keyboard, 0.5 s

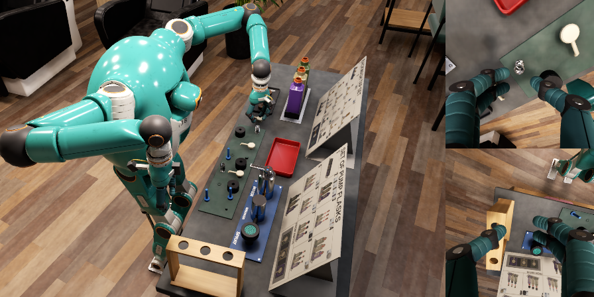R -147 774 629, 0 100 0, 5 0 100, 36, tips 0 -27 145, 12 26 147, -12 26 147. L 149 975 1225, 2 100 2, -82 2 -57, 28, tips 0 23 145, 12 -22 146, -12 -22 146. Base. Camera 1866, 0 69 73, 100 0 0

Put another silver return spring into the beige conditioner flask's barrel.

R> x1 L> f41 x1
